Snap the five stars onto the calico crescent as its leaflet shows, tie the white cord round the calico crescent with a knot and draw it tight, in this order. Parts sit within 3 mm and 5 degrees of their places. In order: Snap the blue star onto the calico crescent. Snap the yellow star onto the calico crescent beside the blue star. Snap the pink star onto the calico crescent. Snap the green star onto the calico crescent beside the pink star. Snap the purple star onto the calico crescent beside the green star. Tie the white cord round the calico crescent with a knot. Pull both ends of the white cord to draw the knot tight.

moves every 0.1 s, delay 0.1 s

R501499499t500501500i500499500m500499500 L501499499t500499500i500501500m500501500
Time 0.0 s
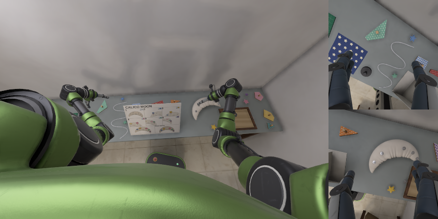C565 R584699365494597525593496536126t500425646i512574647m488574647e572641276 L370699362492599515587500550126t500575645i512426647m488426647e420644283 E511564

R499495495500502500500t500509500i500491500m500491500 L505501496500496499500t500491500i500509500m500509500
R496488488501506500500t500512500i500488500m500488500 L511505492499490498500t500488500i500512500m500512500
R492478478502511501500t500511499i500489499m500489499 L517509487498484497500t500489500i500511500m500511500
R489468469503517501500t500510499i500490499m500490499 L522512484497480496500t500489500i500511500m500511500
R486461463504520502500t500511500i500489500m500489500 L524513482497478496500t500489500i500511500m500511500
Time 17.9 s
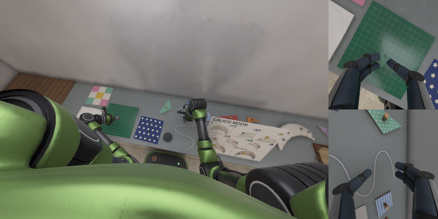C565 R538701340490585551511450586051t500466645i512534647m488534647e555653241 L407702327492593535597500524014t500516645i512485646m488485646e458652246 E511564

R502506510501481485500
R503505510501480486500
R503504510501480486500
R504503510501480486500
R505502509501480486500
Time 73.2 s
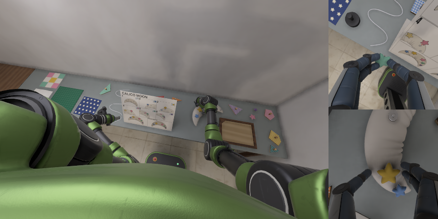C565 R576729363517599503557493418068t500465645i512547646m488553647e562648265 L406702326492593535597500524014t500516645i512485646m488485646e458652245 E511564

Ri500494501m500498500
hold
hold
hold
R500489499t500495500i500497500m500491500 L500492501496500497500
R500478499m500487500 L500484503494500494500
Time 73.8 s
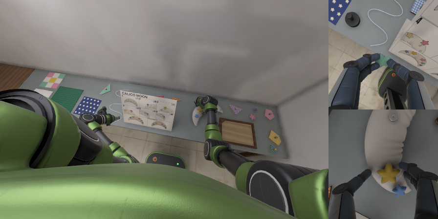C565 R576729363517599503557493418066t500465645i512541647m488553646e562648265 L406702326492593535597500524014t500516645i512485646m488485646e458652245 E511564

R500465499i500498500m500488500 L500471507496500494500
R499458497500499500500t500502500i500498500m500501501 L501461508502500495500
R498455491501495499500t500499500i500499500m500496500 L502453510507499497500
R497457482503491499500t500499500 L503448510510499498500
R496462473505485499500 L503450510512499500500
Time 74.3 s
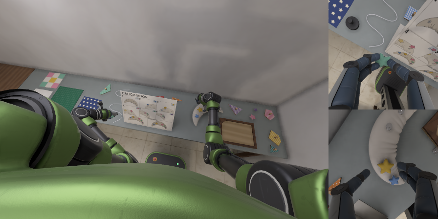C565 R576715361517598504559493420062t500461645i512539647m488542647e561649261 L407688329498594535597494524014t500516645i512485646m488485646e454653249 E511564

R494469465506481498500m500498500 L503453509514500501500
R493475461506478498500 L503453509514500501500
R492478460507477498500 L503452510513500500500
R492480460507477498500 L502457509513500500500
R492481460507477498500 L501467507512500501500
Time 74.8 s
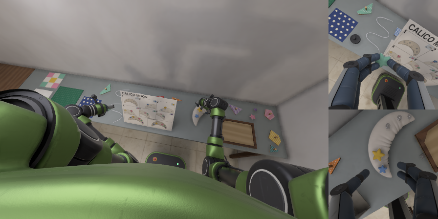C565 R573703348517597518579498438062t500460645i512539647m488539647e558652245 L408668335497586551597490523014t500516645i512485646m488485646e454653250 E511564

R493481459507477498500 L501480503509500501500
R493481460507477498500
R494482464506479498500
R495485470505483498500
R497491480503489499500
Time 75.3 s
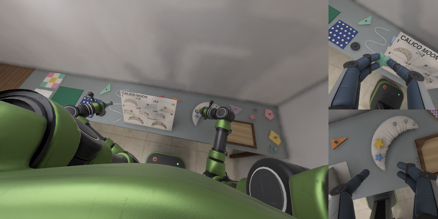C565 R570695333512594532594500466062t500460645i512539647m488539647e554653229 L408662336496581559597489522014t500516645i512485646m488485646e455653250 E511564

hold
R499499496
R500499499
hold
hold
R502504507498504501500
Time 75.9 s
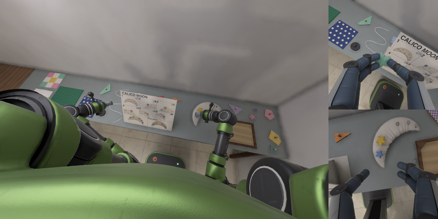C565 R569694330510593535596500473062t500460645i512539647m488539647e552653225 L408662336496581559597489522014t500516645i512485646m488485646e455653249 E511564

R504510515495508502500
R507517525493513504500
R508521530491517505500
R509523534491519505500
R509523535490520505500
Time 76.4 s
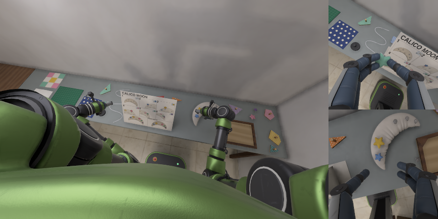C565 R571698336510596527592501461062t500460645i512539647m488539647e555653233 L408662336496581559597489522014t500516645i512485646m488485646e455653250 E511564

R510524535490519505500
R510525535491519505500
R509530536493516504500
R508534535495512503500
R507532528497507502500
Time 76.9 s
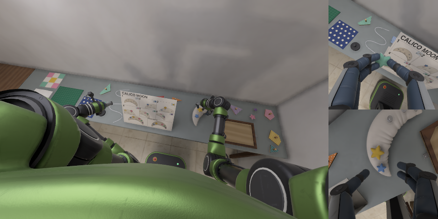C565 R575709351508599511579500438062t500460645i512539647m488539647e561652251 L408662336496581559597489522014t500516645i512485646m488485646e455653249 E511564

R505525520
R503515511
hold
hold
hold
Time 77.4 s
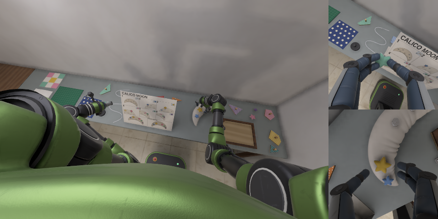C565 R577719359507600507575499433062t500460645i512539647m488539647e563649261 L408662336496581559597489522014t500516645i512485646m488485646e455653249 E511564

R500499499
hold
R500502499
R500507499
R500513500
R500517500
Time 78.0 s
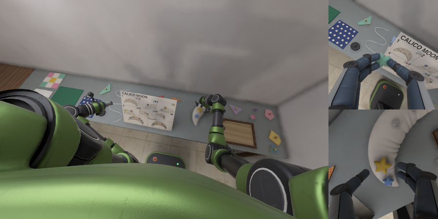C565 R577720359507599508575500433062t500460645i512539647m488539647e563649261 L408662336496581559597489522014t500516645i512485646m488485646e455653249 E511564

R501517501
R501517500
R501513500
R500508499
hold
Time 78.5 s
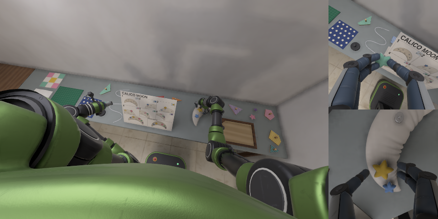C565 R577727359507599507575500433062t500460645i512539647m488539647e564648263 L408662336496581559597489522014t500516645i512485646m488485646e455653249 E511564

hold
hold
Rt500505500i500495500m500495500
hold
Rt500505500i500495500m500495500
Rt500505500i500495500m500495500
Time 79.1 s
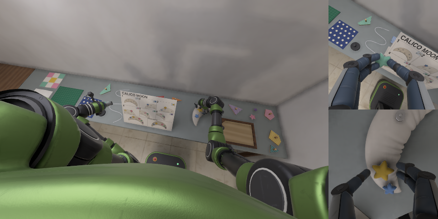C565 R577728359507599508575500433055t500463645i512536647m488536647e564648263 L408662336496581559597489522014t500516645i512485646m488485646e455653249 E511564

Rt500505500i500495500m500495500
Rt500505500i500495500m500495500
Rt500505500i500495500m500495500
Rt500505500i500494500m500495500
Rt500505500i500494500m500495500
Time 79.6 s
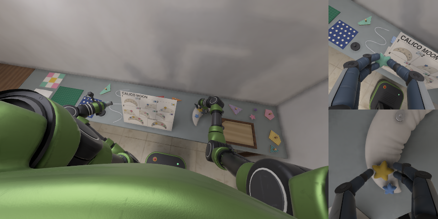C565 R577728359507599508575500433042t500470646i512529647m488529647e564648263 L408662336496581559597489522014t500516645i512485646m488485646e455653249 E511564

Rt500505500i500494500m500495500
Rt500505500i500494500m500495500
Rt500499500i500494500m500495500
Rt500499500i500494500m500500499
Ri500494500m500501500
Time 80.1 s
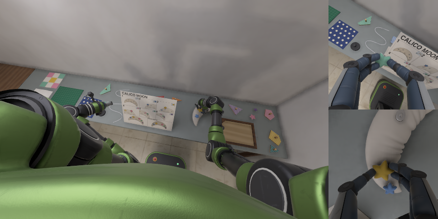C565 R577728359507599508575500433031t500475646i512521647m488524647e564648263 L408662336496581559597489522014t500516645i512485646m488485646e455653249 E511564

Ri500494500m500501500
Ri500493499
Ri500492499
Ri500492499
Rt500502500i500497499m500499500
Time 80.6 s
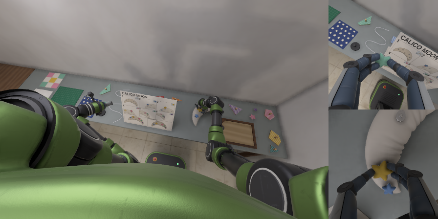C565 R577728359507599508575500433030t500473646i512516648m488524647e564648263 L408662336496581559597489522014t500516645i512485646m488485646e455653249 E511564

Rt500515495i500489495m500490497
Rt500526490i500481491m500481494
Rt500533484i500474486m500476490
Rt500525489i500477489m500483494
Rt500521492i500479491m500487496
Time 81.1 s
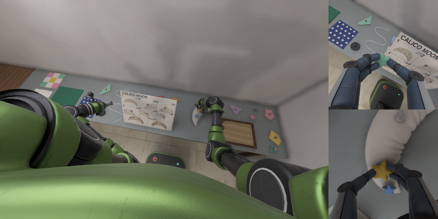C565 R577728359507599507575500433024t500476644i512515647m488519646e564648263 L408662336496581559597489522014t500516645i512485646m488485646e455653249 E511564

Rt500522492i500477490m500486495
hold
Rt500521493i500478491m500487496
Rt500521492
hold
R500502499
R500504499500499500500
R500504499500497500500
R500505499500494500500t500524491i500476489m500485495
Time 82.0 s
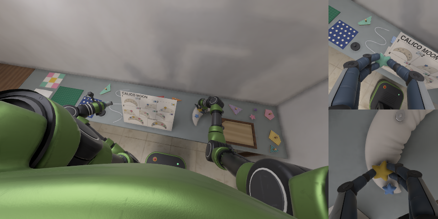C565 R577728360507599508575500433024t500476644i512515647m488519646e564648264 L408662336496581559597489522014t500516645i512485646m488485646e455653249 E511564

R500505499500491500500t500527488i500474487m500482493
R501504499500489500500t500529487i500471486m500480492
R501504498500488500500i500472486
R501504498500488501500m500481493
R500504498499488501500
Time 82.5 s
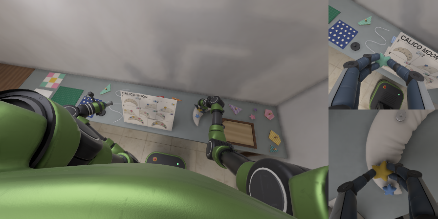C565 R577728360507599509582500442023t500476644i512515647m488519645e565647266 L408662336496581559597489522014t500516645i512485646m488485646e455653250 E511564

R500504498499489501500
hold
hold
R499503498500498500500
hold
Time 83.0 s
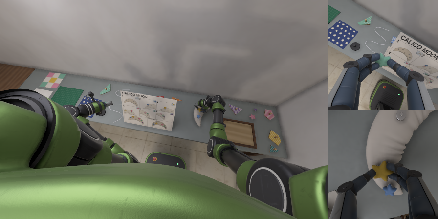C565 R577728360505599509588500453023t500476644i512514647m488517645e566646268 L408662336496581559597489522014t500516645i512485646m488485646e455653250 E511564

Rm500483494
hold
R500500498499501501500t500527489i500475489m500486495
R499494498499503501500t500525490i500477490m500487496
R499491498499508500500t500524491i500478490m500488496
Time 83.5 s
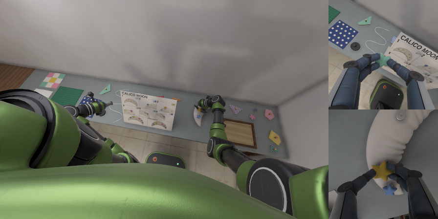C565 R577728360505599509588500453023t500476644i512515647m488518645e566647267 L408662336496581559597489522014t500516645i512485646m488485646e455653249 E511564

R498492499500515500500t500523491i500478490m500488496
R498494499500521500500t500517495i500482493m500492498
R497497499501524500500t500515495i500484493m500494498
R497498500501525500500t500514496i500483493
R498499500500525500500m500494498
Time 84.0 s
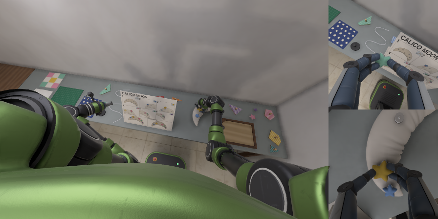C565 R576726359507599507575500434024t500476645i512515647m488519646e564648263 L408662336496581559597489522014t500516645i512485646m488485646e455653249 E511564

R498499500500525500500
R498499500500525500500
R498499500501525499500t500518494i500481491m500492497
R497499500501525499500t500520493i500479491m500490497
R497499499500525500500t500518494i500480491m500490497
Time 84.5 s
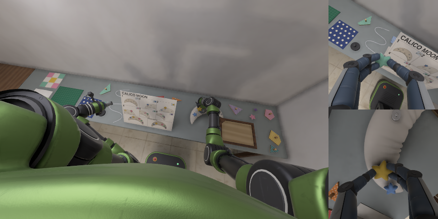C565 R575726360509599505547500412022t500477644i512514647m488517645e561649260 L408662336496581559597489522014t500516645i512485646m488485646e455653249 E511564

R497499499500525500500t500513496m500495499
R498502500500522500500
R498506500500517500500
R499508500500511500500
Rt500509498i500485494m500498500
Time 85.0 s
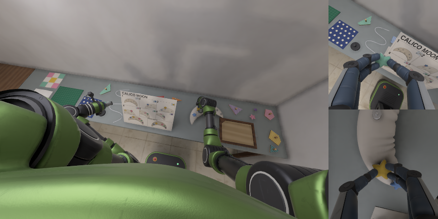C565 R575726360510599502519500402017t500480644i512513646m488515645e560650259 L408662336496581559597489522014t500516645i512485646m488485646e455653249 E511564

Rt500505500i500488496m500502501
R500506497500501500500t500502500i500491497m500504501
hold
hold
R501506497
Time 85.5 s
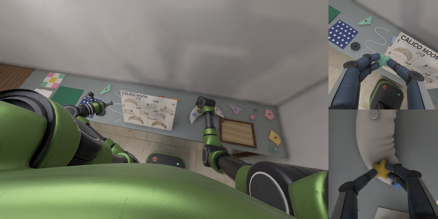C565 R575726361510599502515501401020t500478645i512512646m488517645e560650260 L409662336496581559597489522014t500516645i512485646m488485646e455653250 E511564

Ri500494499m500501501
Rt500502500i500498500m500500501
Rt500499500i500501500m500500499
Rt500498500i500502500m500502500
Rt500497500i500503500m500504500
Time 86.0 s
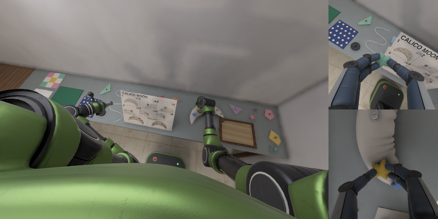C565 R575726361510599502515501401021t500477645i512512645m488518645e560650260 L409662336496581559597489522014t500516645i512485646m488485646e455653250 E511564

Rt500496500i500505500m500505500
Rt500490501i500519502m500512501
Rt500489500i500522502m500514501
Rt500491500i500522501m500513501
Rt500499500i500506500m500504500
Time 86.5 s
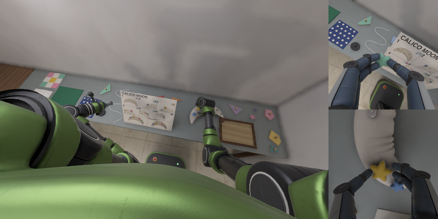C565 R574728360510599502515500401047t500465645i512530646m488530646e559650259 L408662336496581559597489522014t500516645i512485646m488485646e455653249 E511564

Rt500504500i500499500m500499500
Ri500496500
Ri500497500
hold
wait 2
R500490499t500505500i500495500m500496500
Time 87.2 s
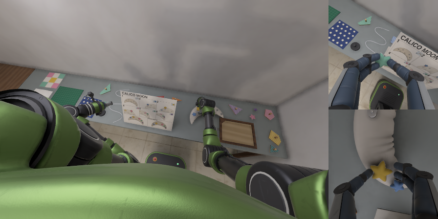C565 R574728360510599502515500401046t500468645i512531646m488531646e559650259 L408662336496581559597489522014t500516645i512485646m488485646e455653249 E511564

R500479499
R499466498500499500500t500505500i500495500m500496500
R498460496500497499500t500505500i500495500m500496500
R493461491501491498500t500504500i500495500m500496500
R488466487502484497500t500504500i500495500m500496500
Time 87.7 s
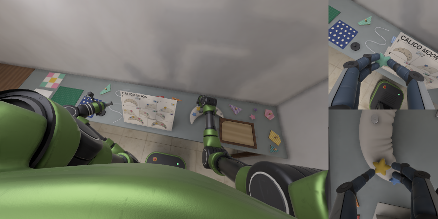C565 R574719360510599502516500401035t500474645i512526646m488526646e559650257 L408662336496581559597489522014t500516645i512485646m488485646e455653249 E511564

R483476484503479497500t500504500i500495500m500496500
R482484482503477497500t500504500i500495500m500496500
R481491481503477497500t500504500i500495500m500496500
R481494481503476497500t500504500i500495500m500496500
R481495481503476497500t500504500i500495500m500496500
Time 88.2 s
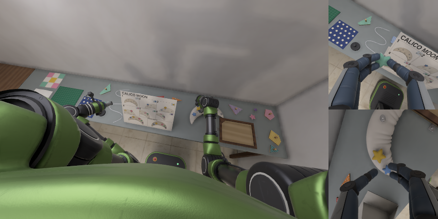C565 R568709354513599509541503409022t500480645i512518646m488521646e558652247 L408662336496581559597489522014t500516645i512485646m488485646e455653249 E511564

R482496481504476497500t500504500i500495500m500496500
R482496481504476497500t500504500i500495500m500496500
R482496481504476497500t500504500i500495500m500496500
R481496481503476497500t500504500i500495500m500496500
R481497482503476497500t500504500i500495500m500496500
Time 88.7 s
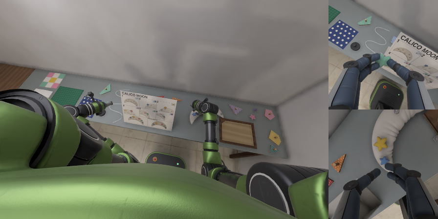C565 R561708347514597519570504428010t500486645i512511647m488515646e556653238 L408662336496581559597489522014t500516645i512485646m488485646e455653249 E511564

R481497481503477496500t500504500i500495500m500496500
R480496481504477496500t500504500i500496500m500496500
R477495479503476497500t500504500m500496500
R473492477503476497500t500504500m500496500
R466490475503478497500m500496500
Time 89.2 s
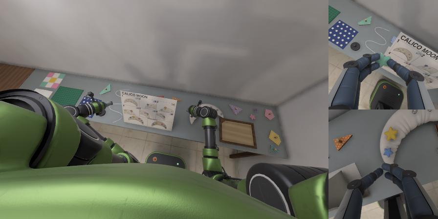C565 R552706340512595528589502455000t500492645i512505647m488509646e556653230 L408662336496581559597489522014t500516645i512485646m488485646e455653249 E511564

R460487474503482497500t500501500m500501500
R462487477502486498500t500504498i500496498m500498499
R469489481501490499500t500509495i500492496m500494497
R481493488t500514493i500488495m500490496
Rt500510495i500491496m500492497
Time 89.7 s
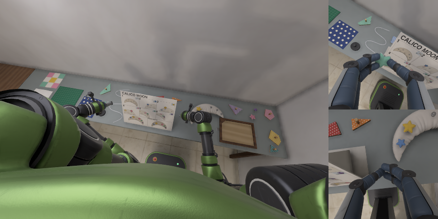C565 R538702331508594533598500479000t500496644i512504646m488506646e557652223 L408662336496581559597489522014t500516645i512485646m488485646e455653250 E511564

Rt500503499i500496499m500499500
Rt500499501i500499500m500501501
Rt500499500
hold
Rt500501499
hold
Rt500502500i500498499 B501496500
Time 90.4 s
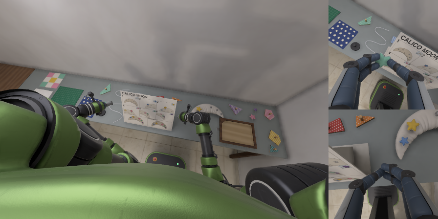C565 R536701330507594533598500481000t500495644i512504647m488505646e557652222 L408662336496581559597489522014t500516645i512485646m488485646e455653250 E511564

B503488500
B504478500
B506469499
B508461499
B510454499
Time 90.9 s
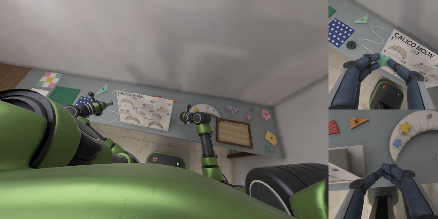C565 R537701329507594533598499481000t500496645i512504647m488506646e557652221 L410662336496581559597488522014t500516645i512485646m488485646e455653249 E511564

B510447499
B511441499
B512437499
B514433499
B514430498
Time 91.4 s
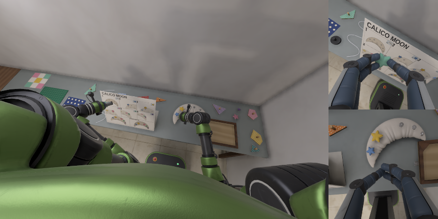C565 R536701330507594533598500481000t500496645i512504647m488506646e554652222 L409662336496581559597489522014t500516645i512485646m488485646e452653249 E511564

B514429498
B514429499
B514430499
B514432499
B513435498
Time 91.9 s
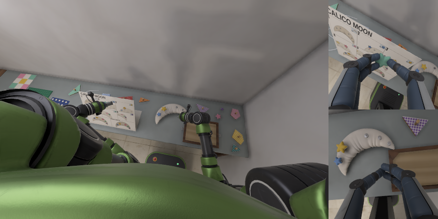C565 R535701330507594533598500481000t500496645i512504647m488506646e553652222 L408662336496581559597489522014t500516645i512485646m488485646e451653249 E511564

B512440499
B511445499
B510452499
B508459499
B506468499
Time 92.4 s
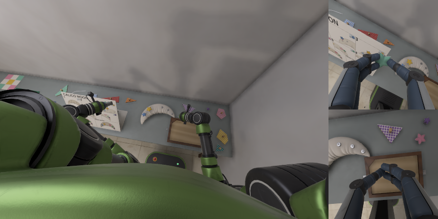C565 R535701330506594533598500481000t500496645i512504647m488506646e554652222 L408661336496581559597489522014t500516645i512485646m488485646e451653249 E511564

B505476500
B503485500
B501493500
hold
hold
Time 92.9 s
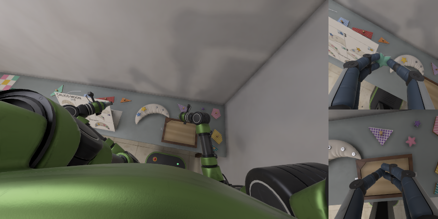C565 R535701329506594533598500481000t500496645i512504647m488506646e556652222 L408662336496581559597489522014t500516645i512485646m488485646e454653249 E511564

hold
hold
hold
hold
hold
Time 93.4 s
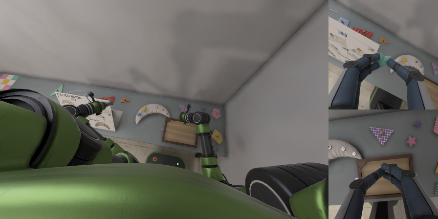C565 R536701330507594533598500481000t500496645i512504647m488506646e557652222 L408662336496581559597489522014t500516645i512485646m488485646e455653249 E511564

hold
hold
hold
hold
hold
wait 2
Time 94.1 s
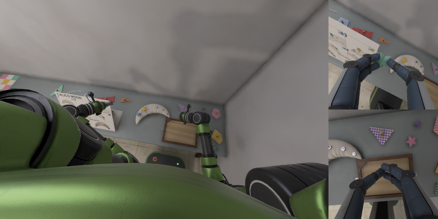C565 R536701330507594533598500481000t500496645i512504647m488506646e557652222 L408662336496581559597489522014t500516645i512485646m488485646e455653249 E511564

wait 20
Li500510497
hold
hold
hold
Li500512495m500512495
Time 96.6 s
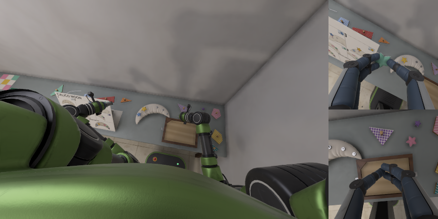C565 R536701330507594533598500481000t500496645i512504647m488506646e557652222 L408662336496581559597489522014t500516645i512484647m488485646e455653249 E511564

hold
hold
hold
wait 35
B500501500
B501509501
